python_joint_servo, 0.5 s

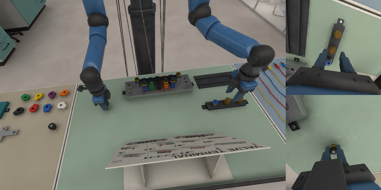R joints 0 4 80 0 -85 -90, 455 -216 24, 0 0 -100, 100 0 0, 23. L joints 26 13 81 0 -93 -105, 472 407 88, 0 0 -100, 98 19 0, 42. Torso joints 830. Base. Camera 870 23 659, -60 -5 -80, 1 100 -7
right.servo_j([0.001, 0.072, 1.403, 0.001, -1.477, -1.573])
right.gripper.move(0.023)
left.servo_j([0.453, 0.222, 1.412, -0.001, -1.632, -1.828])
left.gripper.move(0.042)
torso.move(0.830)
base.move(0.000, 0.000, 0.000)

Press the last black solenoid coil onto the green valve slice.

right.servo_j([-0.169, 0.000, 1.644, 0.000, -1.643, -1.426])
right.gripper.move(0.013)
